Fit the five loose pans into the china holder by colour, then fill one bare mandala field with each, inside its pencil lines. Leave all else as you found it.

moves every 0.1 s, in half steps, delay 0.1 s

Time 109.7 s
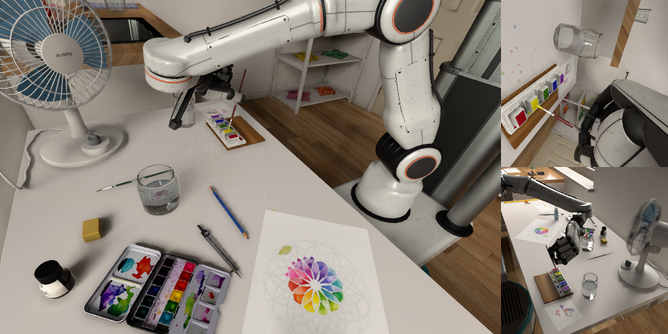C539 R494578424579546541450507587000t524556655i527577656m509564589r485561580l469558573e561513377

R506498494
hold
hold
R500500503
R499500504
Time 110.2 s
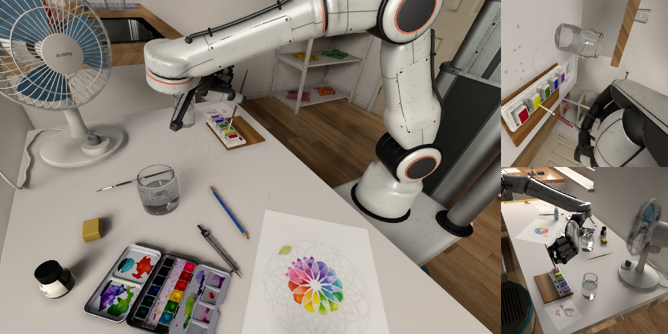C539 R495578423579546541450507586000t524556655i527577656m509564589r485561580l469558573e561513377

hold
hold
hold
R503490500
R503478500
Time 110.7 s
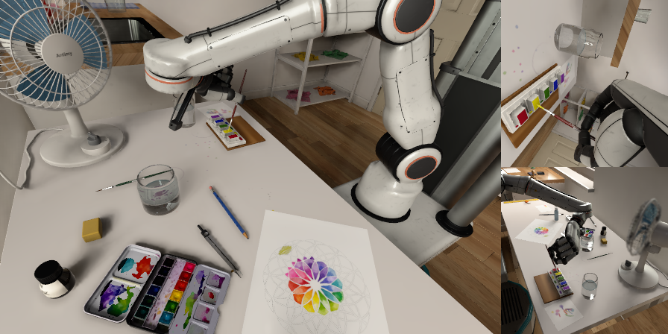C539 R494578423579546541450507587000t524556655i527577656m509564589r485561580l469558573e561513377

R506474494499500501500
R510476484497500503500
R514478475499500504500
R518480465499500507500
R525484455497498508500
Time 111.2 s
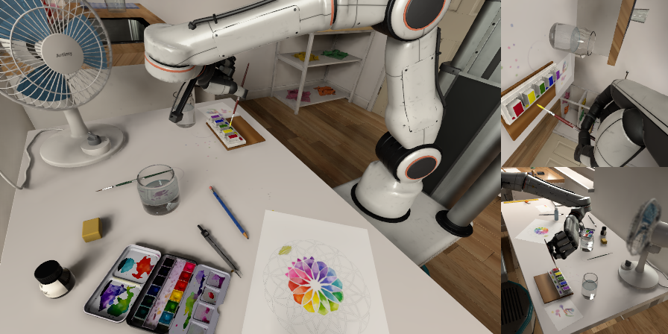C539 R496572419577549541450507586000t524556655i527577656m509564589r485561580l469558573e566510376

R531486443494498511500
R538490433493498513500
R542494429490498516500
R545498424487498518500
R549502419487498521500
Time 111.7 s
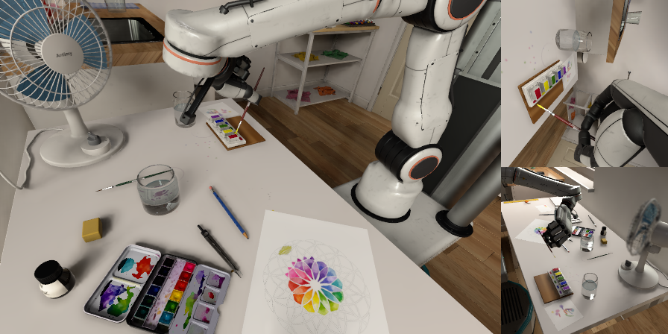C539 R505570402569561540446505584000t524556655i527577656m509564589r485561580l469558573e581505374

R552508416486498523500
R554512415484498524500
R556516412483498525500
R555520411483498525500
R554526409482498527500
